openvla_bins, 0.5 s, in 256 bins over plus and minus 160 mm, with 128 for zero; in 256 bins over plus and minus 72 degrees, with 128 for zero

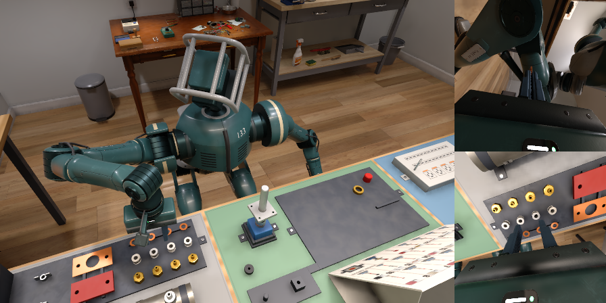R -180 217 703, -5 74 67, -96 15 -24, 36. L 262 237 1354, -100 6 -5, -1 -74 -67, 1. Base. Camera 1539, 0 -74 -68

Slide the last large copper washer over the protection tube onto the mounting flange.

128 128 128 128 128 128 82 136 116 127 128 128 128 0 128 128 128
